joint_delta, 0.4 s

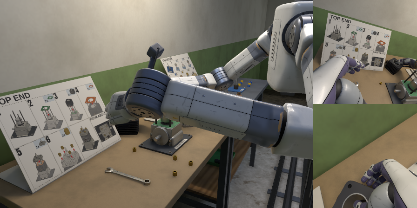R joints 44 17 -57 77 4 -66 137, 711 -81 68, 56 50 -66, 47 -85 -24, 40, tips 15 19 124, 21 74 125, 4 74 125, -13 75 122, -27 77 109. L joints -1 64 12 94 117 -65 6, 491 382 254, -7 -82 -57, -100 9 0, 96, tips 15 12 123, 21 -106 124, 4 -106 125, -13 -107 122, -28 -104 102. Torso joints 792. Base. Camera 269 975 469, 26 -92 -29, -96 -28 0

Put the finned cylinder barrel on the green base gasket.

R499500500500499500500491t500505500i500495500m500496500r500495500l500496500 Lt500500500i500500500m500500500r500500500l500500500 B500500500
